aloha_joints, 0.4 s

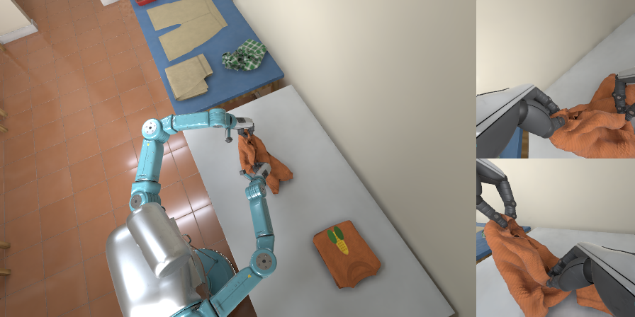R joints 94 -7 -89 64 -126 38 -82, 592 240 900, -12 73 -67, 99 9 -8, 0, tips 14 42 125, 22 49 125, 5 50 125. L joints 125 60 -99 92 81 -68 34, 619 351 1007, 0 0 -100, -100 0 0, 0, tips 18 -44 122, 20 -58 126, 4 -53 124. Torso joints 195. Base. Camera 374 -310 2118, 12 46 -88, 87 -47 -12
[2.178, 1.050, -1.723, 1.610, 1.410, -1.190, 0.601, 0.00, 0.018, -0.044, 0.122, 0.020, -0.058, 0.126, 0.004, -0.053, 0.124, 1.639, -0.120, -1.551, 1.121, -2.193, 0.666, -1.432, 0.00, 0.014, 0.042, 0.125, 0.022, 0.049, 0.125, 0.005, 0.050, 0.125, 0.195, 0.000, 0.000, 0.000]

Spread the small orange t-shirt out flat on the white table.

[2.201, 1.052, -1.705, 1.607, 1.427, -1.226, 0.589, 0.00, 0.020, -0.072, 0.106, 0.020, -0.031, 0.113, 0.005, -0.045, 0.119, 1.766, -0.055, -1.530, 1.273, -2.183, 0.848, -1.374, 0.00, 0.021, 0.081, 0.103, 0.017, 0.023, 0.111, 0.005, 0.036, 0.118, 0.195, 0.000, 0.000, 0.000]
